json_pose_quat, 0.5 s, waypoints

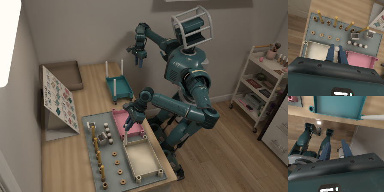R 302 -197 222, 1 0 -100, 48 -88 0, 34. L 482 413 229, 45 8 -89, 17 -99 0, 13. Base. Camera 618 1196 1049, -21 -76 -61, -98 21 7
{"right": {"position": [0.302, -0.197, 0.222], "rotation": [0.000, -0.968, -0.250, -0.005], "gripper": 0.034}, "left": {"position": [0.482, 0.413, 0.229], "rotation": [0.019, -0.969, -0.084, -0.232], "gripper": 0.013}, "base": [0.000, 0.000, 0.000]}

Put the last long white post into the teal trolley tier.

{"right": {"position": [0.302, -0.197, 0.223]}, "left": {"position": [0.418, 0.232, 0.237], "rotation": [-0.025, -0.968, 0.096, -0.231], "gripper": 0.000}}
